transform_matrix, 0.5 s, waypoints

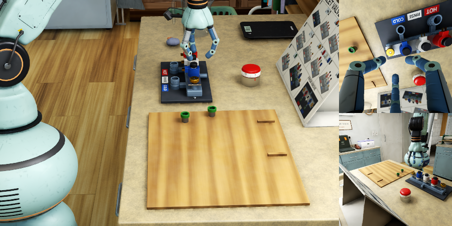R 271 -504 1010, 1 -1 -100, 72 -69 1, 50, tips 0 -33 147, 29 17 146, -29 16 147. Base. Camera -1283 -414 1697, 87 0 -50, -1 -100 -2
matrix: 0.693 0.721 0.008 0.271 0.721 -0.693 -0.007 -0.504 0.001 0.010 -1.000 1.010; gripper: 0.050; thumb: 0.000 -0.033 0.147; index: 0.029 0.017 0.146; middle: -0.029 0.016 0.147
base: 0.000 0.000 0.000

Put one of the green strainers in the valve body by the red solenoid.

matrix: 0.986 0.169 0.010 0.160 0.169 -0.986 -0.010 -0.531 0.008 0.012 -1.000 0.989
